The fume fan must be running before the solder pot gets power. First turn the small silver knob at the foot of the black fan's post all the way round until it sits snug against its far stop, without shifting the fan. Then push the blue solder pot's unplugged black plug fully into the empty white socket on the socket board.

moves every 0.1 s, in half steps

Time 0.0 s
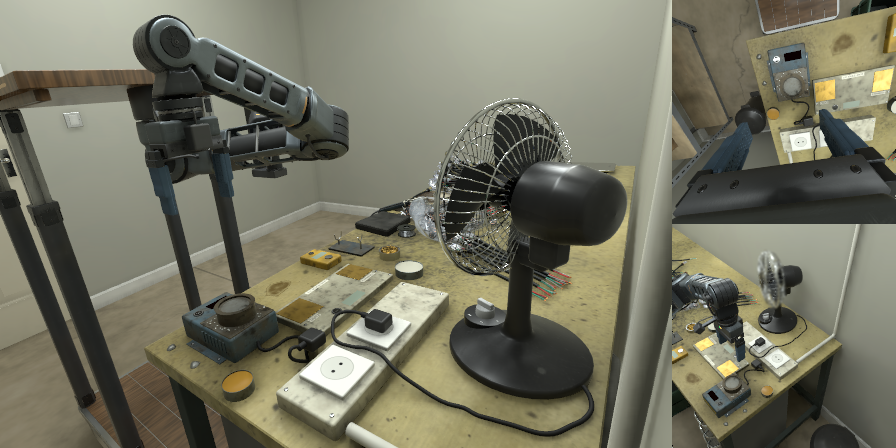C519 R444538398500600501562499578094e495519459

R498496501
R498494501
R498484500e500488500
R498470500e500474500
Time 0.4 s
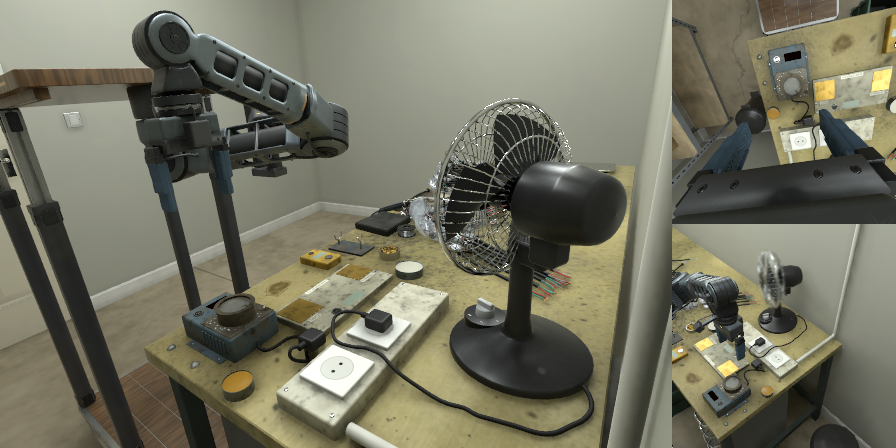C519 R444536397500600501562499578094e495518459

R498458501e500464500
R498452501e500458500
R498452501e500458500
R498458501e500462498
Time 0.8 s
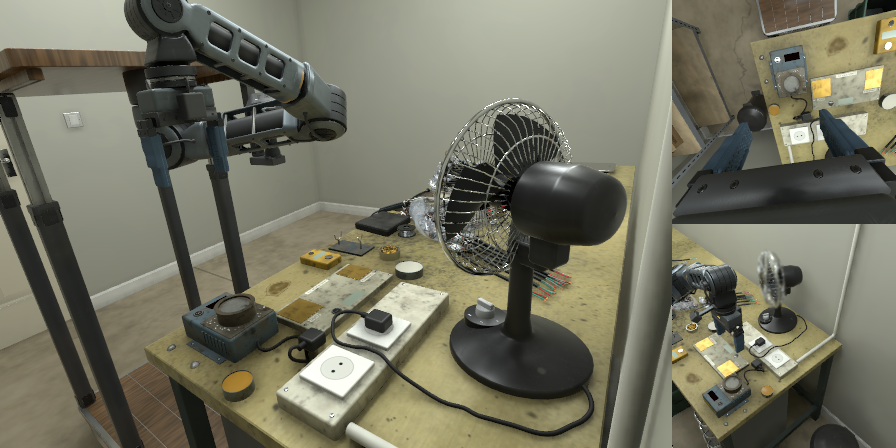C519 R443526398500600501562499578094e495509459

R498458501e500462500
R498460501e500464500
R500462500e500466500
R500462500e500464500
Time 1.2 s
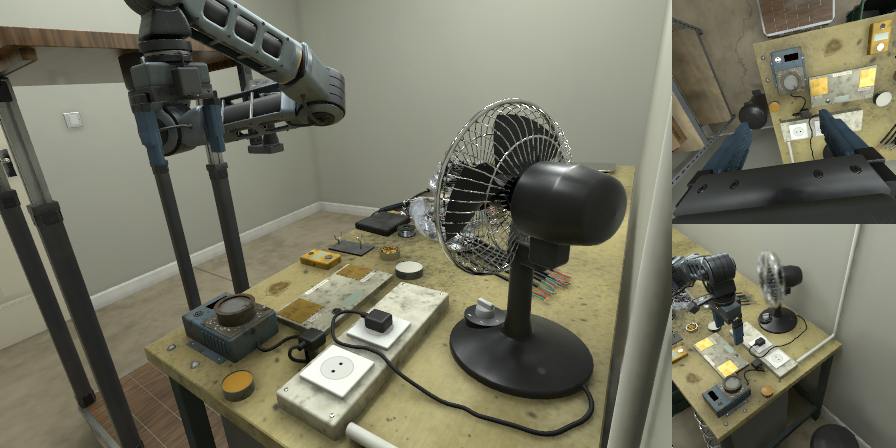C519 R444518397500600501562499578094e495500459

R498460501e500462500
R498458501e500462500
R498460501e500464500
R498460501e500464500
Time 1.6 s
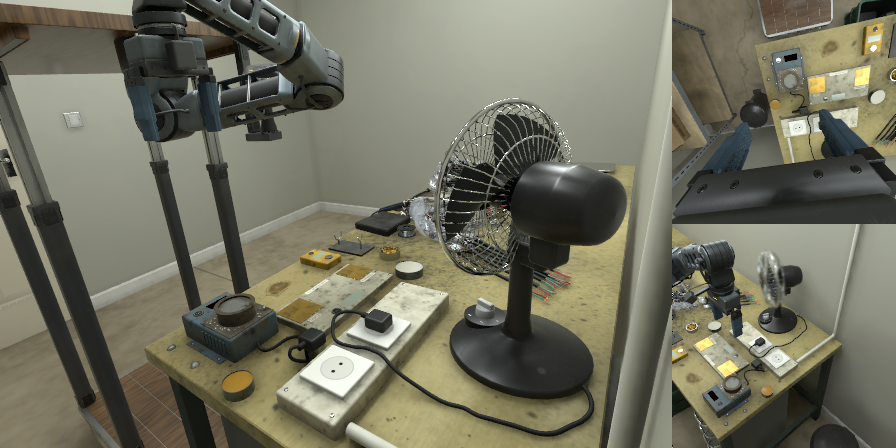C519 R444511398500600501562499578094e495492459

R498462501e500464500
R498462501e500464500
R498466501e500468500
R498476501e502476500
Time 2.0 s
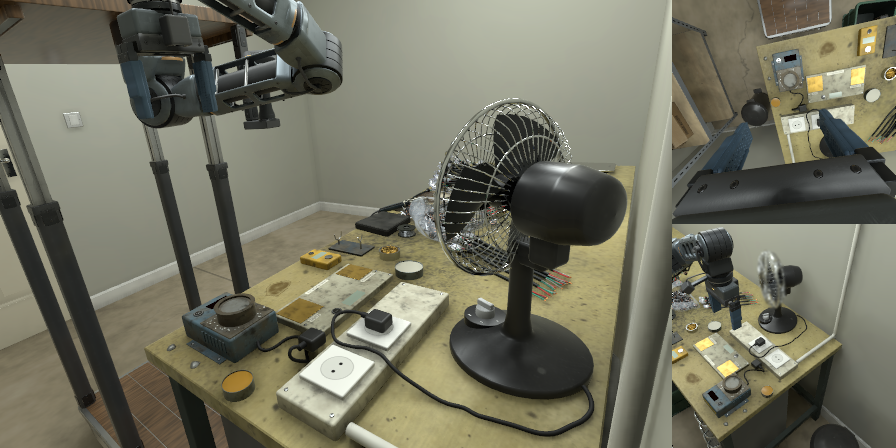C519 R443503398500600501562499578094e495484459

hold
R498496500
hold
hold
